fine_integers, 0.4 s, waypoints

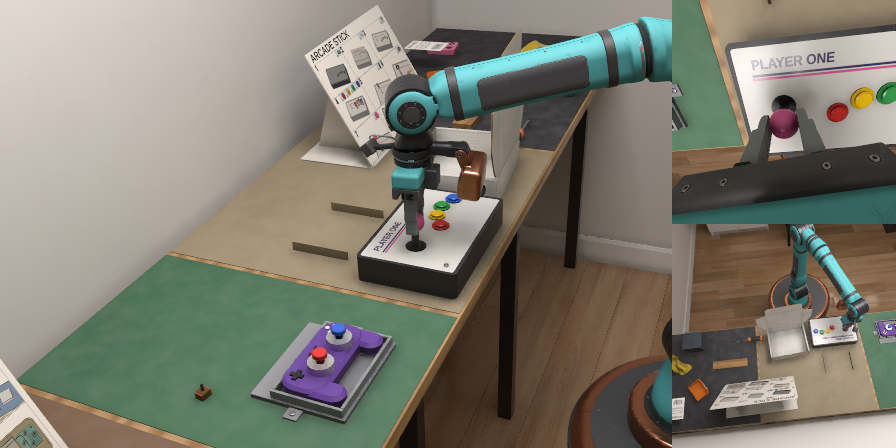R 481 360 957, 0 0 -100, 41 -91 0, 32. Base. Camera -313 1335 1680, 62 -61 -49, -73 -68 -8
48114,36032,95742,-30726,-6517,-14,3249,0,0,0

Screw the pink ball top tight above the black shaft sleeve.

48103,36027,95776,-30589,7209,-7,2858,-1,-22,1
